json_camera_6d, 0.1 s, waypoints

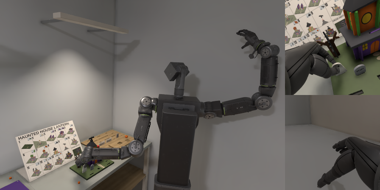R 629 -351 1132, -16 -16 97, -40 -89 -21, 81, tips 13 -10 103, 18 89 104, 3 90 105, -11 90 102, -24 88 86. L -404 488 1222, 3 88 48, 86 22 -45, 3, tips 13 -28 105, 13 -51 106, 6 -37 57, -9 -34 51, -18 -34 46. Base. Camera 818, 6 -98 -21
{"right": {"position": [0.629, -0.351, 1.132], "rotation": [-0.901, 0.426, -0.082, -0.402, -0.891, -0.213], "gripper": 0.081, "thumb": [0.013, -0.010, 0.103], "index": [0.018, 0.089, 0.104], "middle": [0.003, 0.090, 0.105], "ring": [-0.011, 0.090, 0.102], "little": [-0.024, 0.088, 0.086]}, "left": {"position": [-0.404, 0.488, 1.222], "rotation": [0.503, -0.426, 0.752, 0.864, 0.222, -0.453], "gripper": 0.003, "thumb": [0.013, -0.028, 0.105], "index": [0.013, -0.051, 0.106], "middle": [0.006, -0.037, 0.057], "ring": [-0.009, -0.034, 0.051], "little": [-0.018, -0.034, 0.046]}, "base": [0.000, 0.000, 0.000]}

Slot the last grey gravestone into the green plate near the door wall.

{"right": {"position": [0.629, -0.350, 1.132], "rotation": [-0.902, 0.423, -0.087, -0.399, -0.893, -0.207], "gripper": 0.081, "thumb": [0.013, -0.010, 0.103], "index": [0.018, 0.089, 0.104], "middle": [0.003, 0.090, 0.105], "ring": [-0.011, 0.090, 0.102], "little": [-0.024, 0.088, 0.086]}, "left": {"position": [-0.403, 0.470, 1.218], "rotation": [0.503, -0.426, 0.752, 0.864, 0.222, -0.452], "gripper": 0.006, "thumb": [0.013, -0.026, 0.105], "index": [0.013, -0.053, 0.106], "middle": [0.006, -0.037, 0.058], "ring": [-0.009, -0.033, 0.054], "little": [-0.018, -0.034, 0.046]}, "base": [0.000, 0.000, 0.000]}
